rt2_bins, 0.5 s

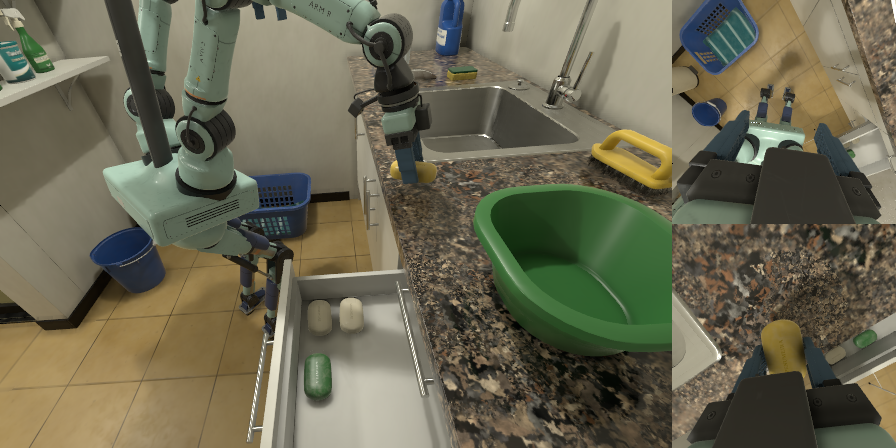R 113 -638 958, 10 -24 -97, -93 -37 0, 53. L 297 -20 1176, 0 0 -100, 0 -100 0, 94. Camera -360 -902 1264, 53 56 -64, 68 -73 -7

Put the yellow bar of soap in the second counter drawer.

0 127 129 136 128 128 128 136 128 128 128 128 128 128 0
